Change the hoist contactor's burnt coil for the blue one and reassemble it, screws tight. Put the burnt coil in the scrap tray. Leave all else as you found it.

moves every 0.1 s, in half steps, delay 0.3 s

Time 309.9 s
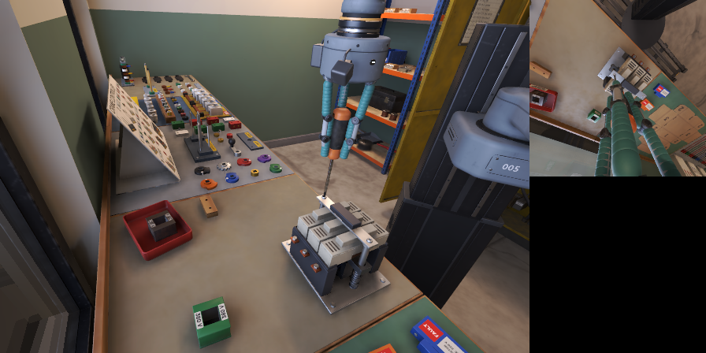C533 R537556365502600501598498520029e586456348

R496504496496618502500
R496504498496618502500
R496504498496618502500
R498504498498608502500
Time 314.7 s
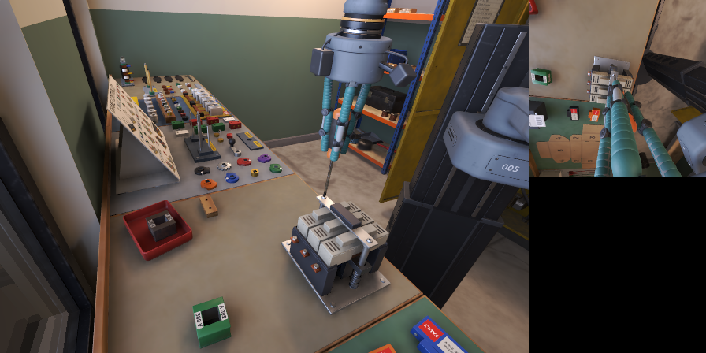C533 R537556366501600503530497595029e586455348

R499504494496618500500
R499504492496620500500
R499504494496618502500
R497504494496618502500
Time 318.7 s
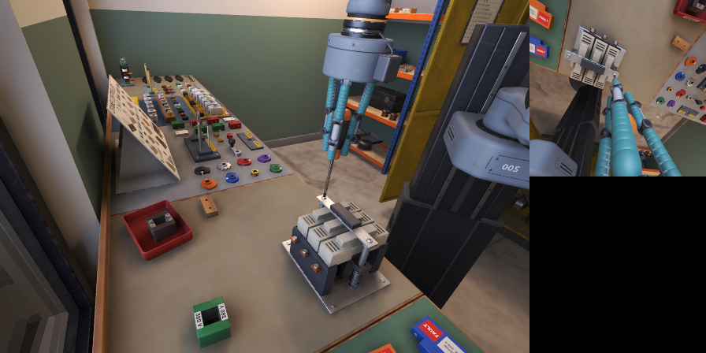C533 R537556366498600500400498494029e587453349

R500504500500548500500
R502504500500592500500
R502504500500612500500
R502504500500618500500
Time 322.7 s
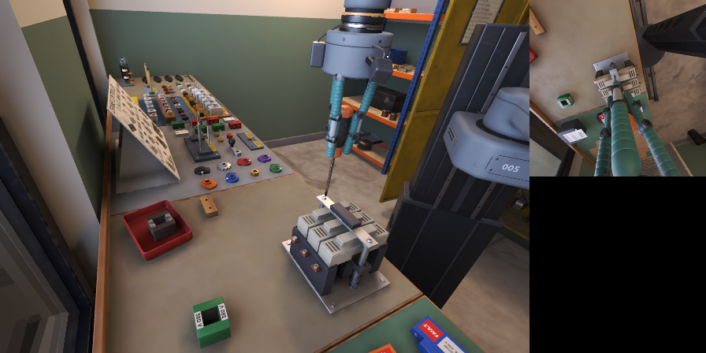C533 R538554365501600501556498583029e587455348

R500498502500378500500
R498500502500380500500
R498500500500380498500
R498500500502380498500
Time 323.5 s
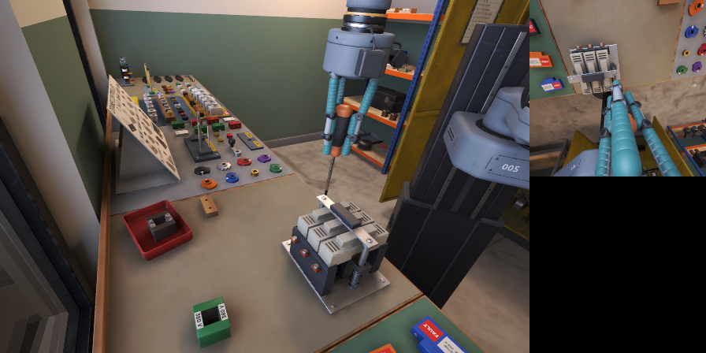C533 R537554366499600501407498537029e587453348

R500512500
hold
hold
R500504500500542500500
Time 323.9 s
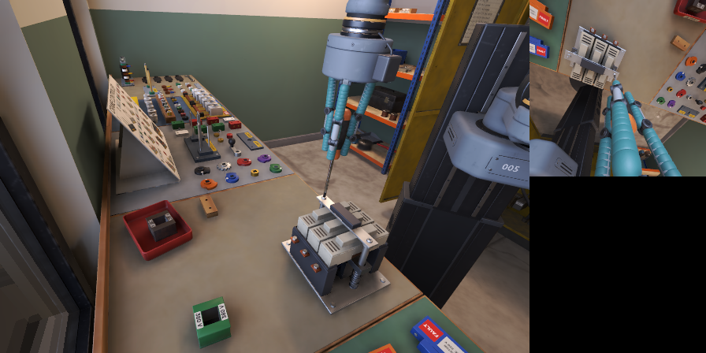C533 R537556366498600500400498494029e587452349

R502504500500586500500
R502504500500604500500
R502504500498606500500
R502504500498608500500
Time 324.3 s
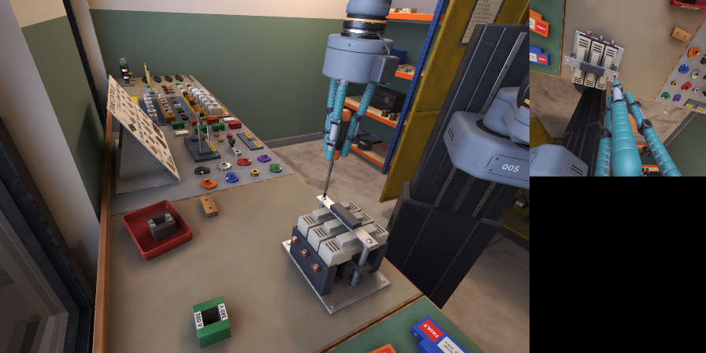C533 R537556366498600501401498514029e587452349

R504504498498608500500
R504504498498606498500e500514496
R504504496498606498500
R504504496498606500500
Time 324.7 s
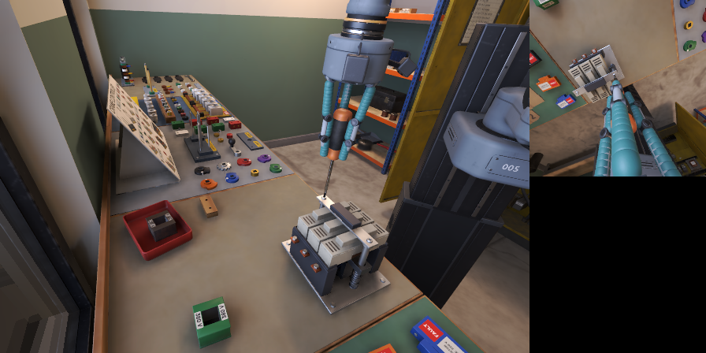C533 R537556366499600502439497579029e587453348

R504504496498606500500
R502504496496608498500
R501504494496608498500
R501504494498606500500
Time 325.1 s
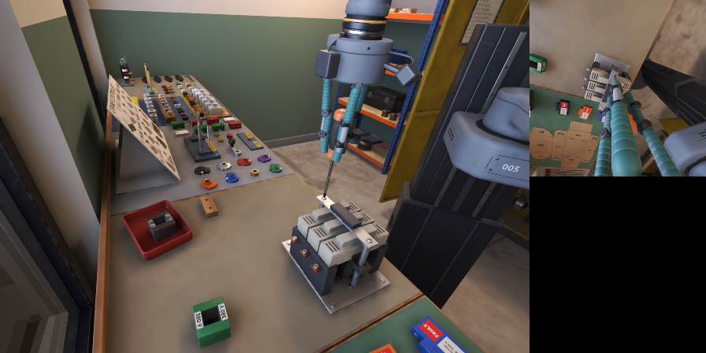C533 R538556366500600503511497599029e587455347

R501504494498600500500
R501504494496564500500
R502504496496526500500
hold
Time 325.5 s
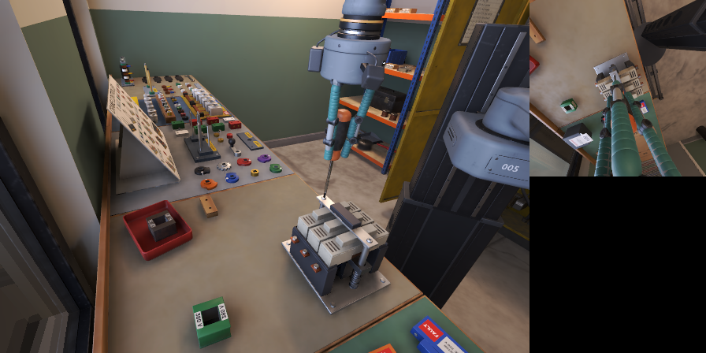C533 R537556365502600502577497564029e586456348

hold
R499504494498540500500
R499504494496580500500
R499504494496598500500
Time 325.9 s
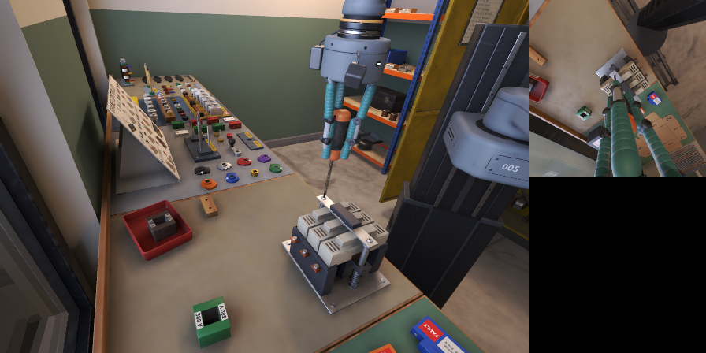C533 R538556366502600502588498548029e586456348

R499504494496602500500
R497504494496602500500
R498504496496596500500
R500504496498564500500
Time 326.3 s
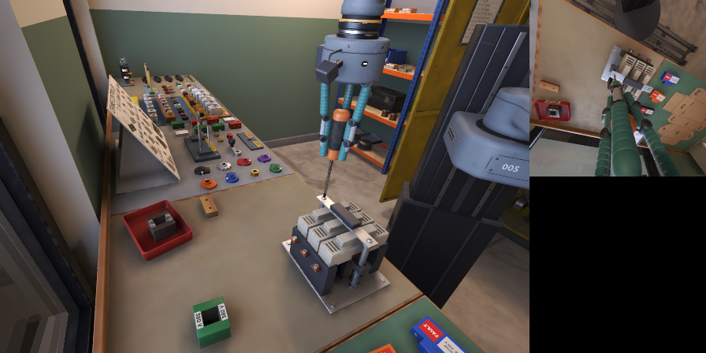C533 R537556365502600501600498496029e586456348

R502504498498530500500
R502504498
hold
R502504496498510498500
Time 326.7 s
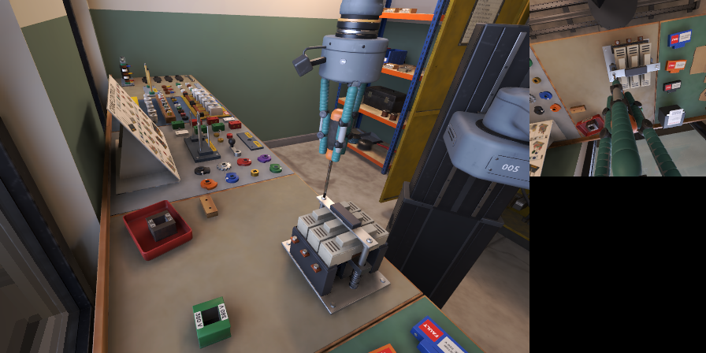C533 R537556365502600499585498447029e586457348

R500504498498540500500
R500504498498566500500
R502504498498554500500
R502504498500526498500
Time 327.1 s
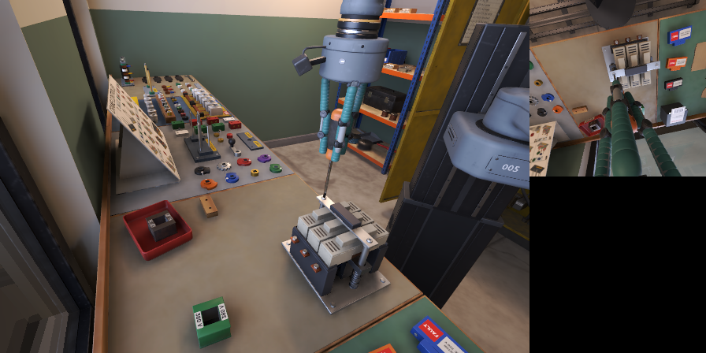C533 R537556365501600499582498443029e586457348

hold
hold
R504504498498496498500
R504502498498488498500
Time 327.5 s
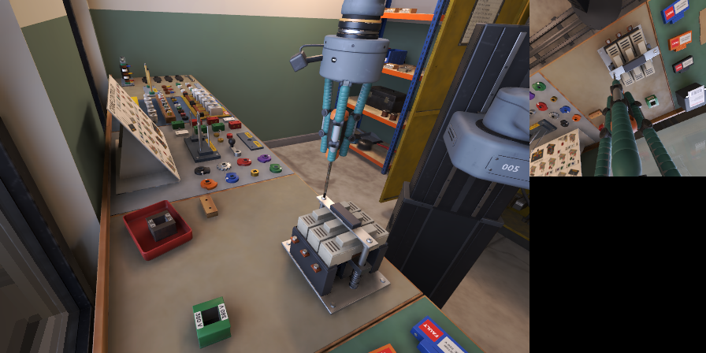C533 R537556365500600499564499423029e586457348

R502496498498490498500
R502488498
R502482498
R500480500
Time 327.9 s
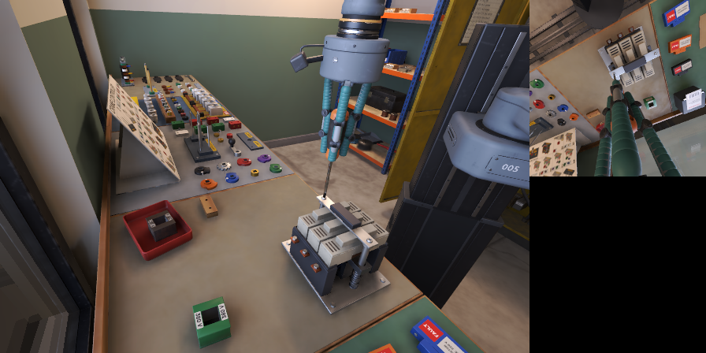C533 R537556365500600499568499427029e586457348

R500478500
R498478504498500502500
R494498519491506511500
R487522533484512520500
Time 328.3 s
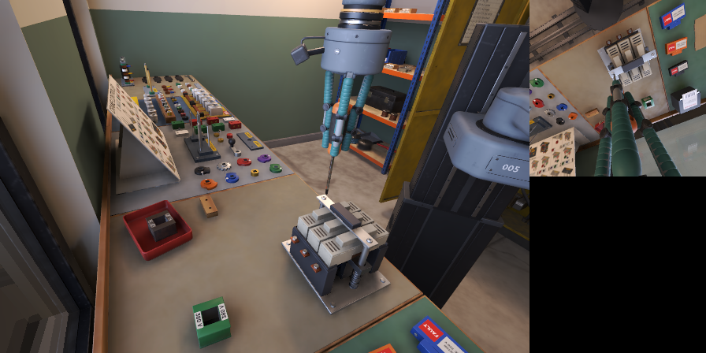C533 R537553365501600498568498427029e587456348

R486540543478516526500
R484546548479516528500
R482550548477516528500
R482550546477518528500
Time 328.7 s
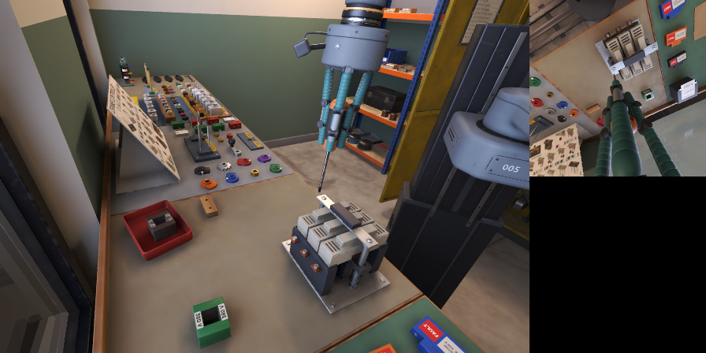C533 R535554369491599490565498424029e589455351

R484550548475518528500
R484550548474516526500
R484550548472516527500
R482550548472516527500
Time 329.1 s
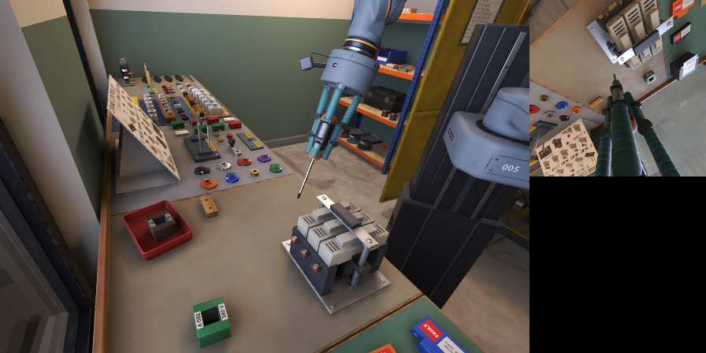C533 R531565379469592475555496417029e588459364

R482548548472514527500e486566604
R484548548472514525500e486572606
R482548548470512525500
R484548546468512523500
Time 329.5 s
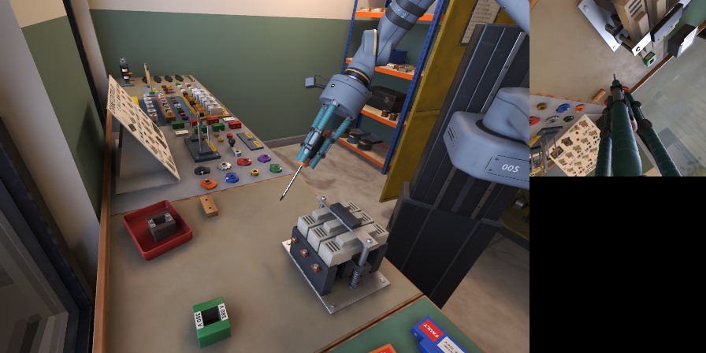C533 R527575389449577462547488413029e585471383

R486548545468512523500
R486548545468510523500
R484548548468508523500
R482548548468508521500
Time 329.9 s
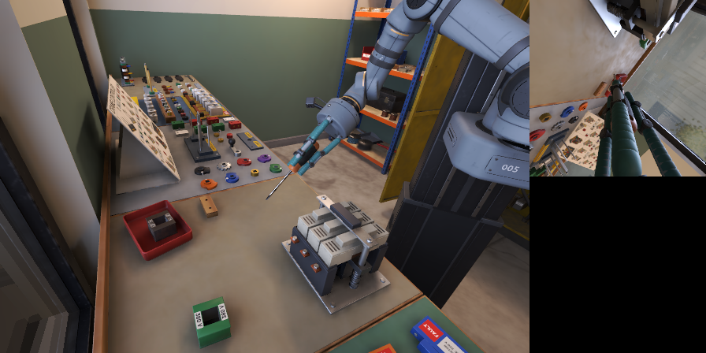C533 R524586399433557452542476413029e583489405

R484548548468508521500
R486548545468508521500
R488550543468506519500
R488554539471504517500
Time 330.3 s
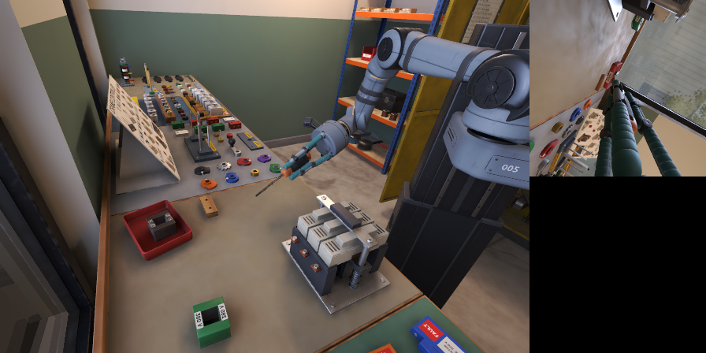C533 R520596410423532444543462418029e583516423

R490564527481504510500
R495570514490504505500
R498554504
R500530502
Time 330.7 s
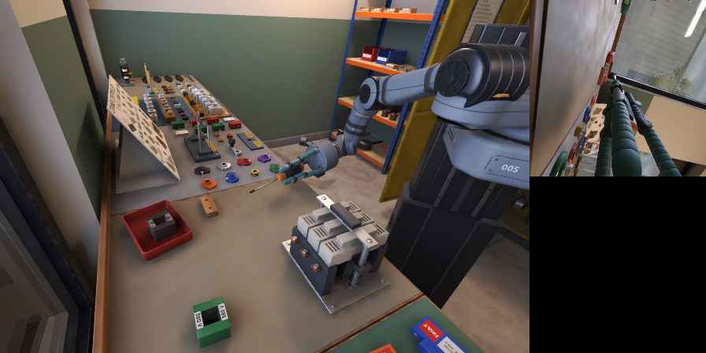C533 R518607419419508442548451427029e582545435

R500512500
hold
hold
hold
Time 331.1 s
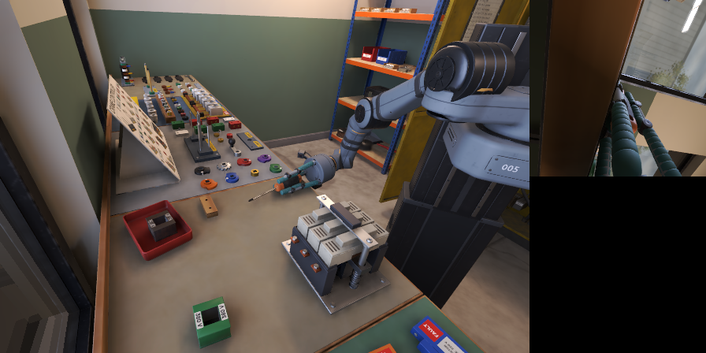C533 R517616420418505443547450428029e583560436

R500500500500500500510
R500500500500500500504
hold
hold
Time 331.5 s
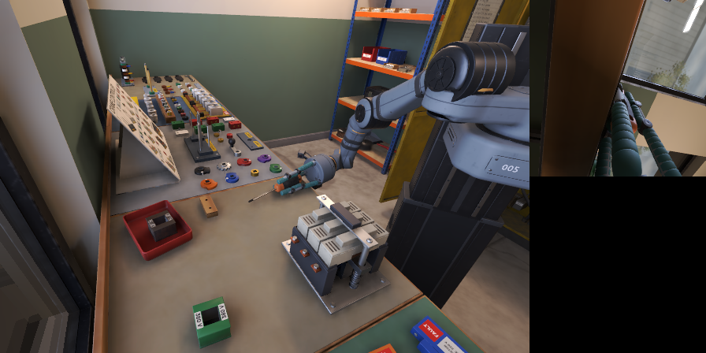C533 R517617420418506443547450427029e583560436

R500500500498500500505
R500498500
R500498500500500500511
R500498500
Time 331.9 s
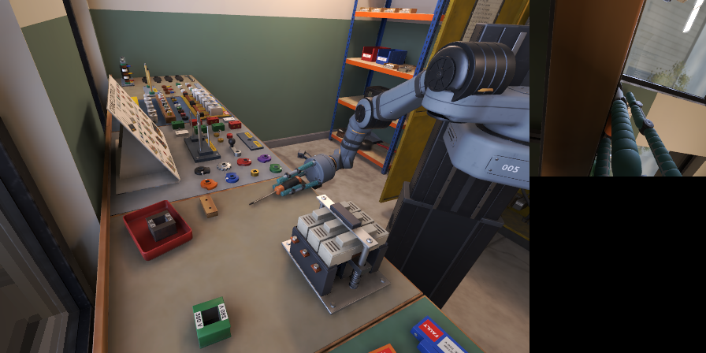C533 R517617420418506443547450427034e583560436

R500498500500500500510
R500496500
R502494502500500500512
R506490503
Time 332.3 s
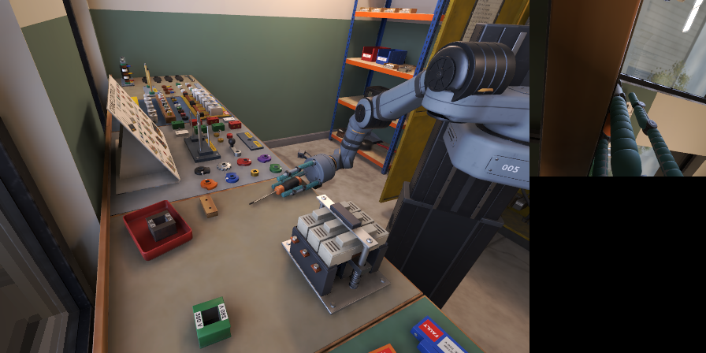C533 R517616420418505443547450428046e583560436

R511484507
R513478509
R517466512500498500507e510472503
R524452516
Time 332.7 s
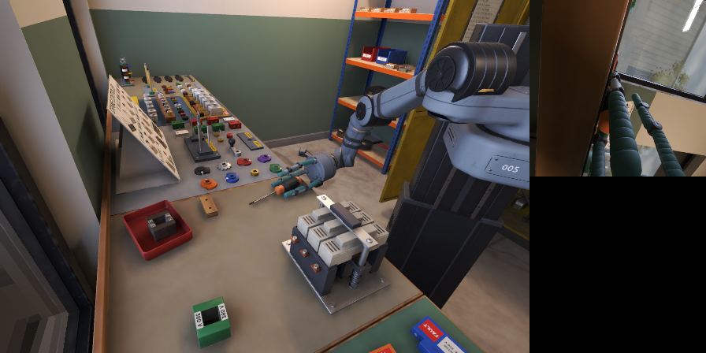C533 R518614420418505443547450427060e583558436

R526444516500500502516
R521440514
R517438512498498500522
R515440511
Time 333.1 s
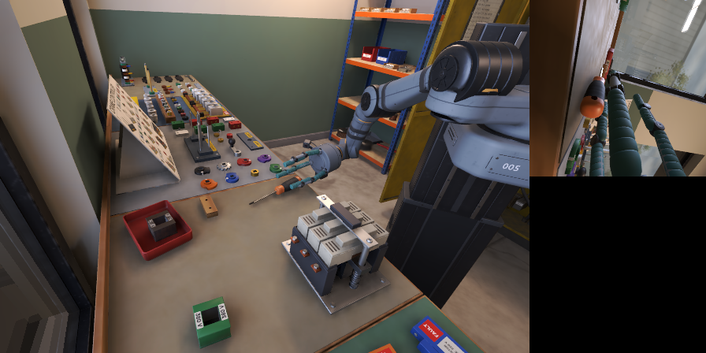C533 R523606423418506443547450427069e586552437

R513442509500498502519
R513440509
R511446509
R509458507
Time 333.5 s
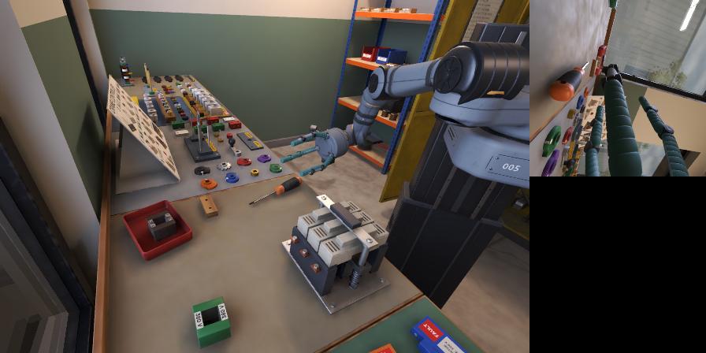C533 R526593426418506443547449427094e589539439

R504474504
R502488502
R500498500498500500500
hold
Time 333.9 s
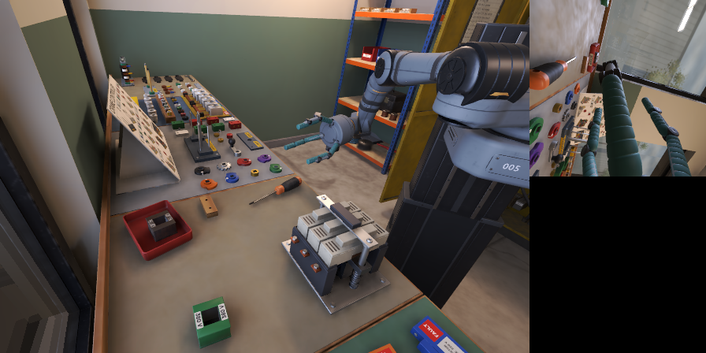C533 R529583428418506443547450427105e590529439

hold
hold
hold
hold
